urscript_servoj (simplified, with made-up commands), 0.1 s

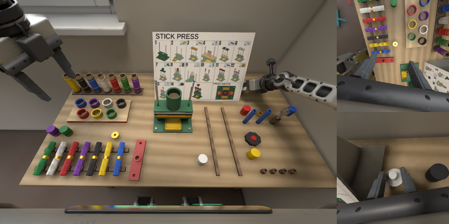R joints 61 48 -89 52 -69 19 -30, 634 -394 42, 69 18 -70, 25 -97 0, 33. L joints 86 65 -66 122 -80 108 -51, 350 261 310, 0 0 -100, 94 -34 0, 69. Torso joints 434. Base. Head 0 55. Camera 112 0 536, 57 0 -82, 0 -100 0
right: servoj([1.0713, 0.8422, -1.5614, 0.9092, -1.2011, 0.3241, -0.5213])
right: rq_move(178)
left: servoj([1.5080, 1.1307, -1.1558, 2.1374, -1.3948, 1.8911, -0.8900])
left: rq_move(94)
set_torso([0.434])
set_base([0.000, 0.000, 0.0000])
set_head([0.0009, 0.9607])

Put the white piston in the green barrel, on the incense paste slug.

right: servoj([1.0698, 0.8385, -1.5565, 0.9023, -1.1978, 0.3275, -0.5277])
right: rq_move(229)
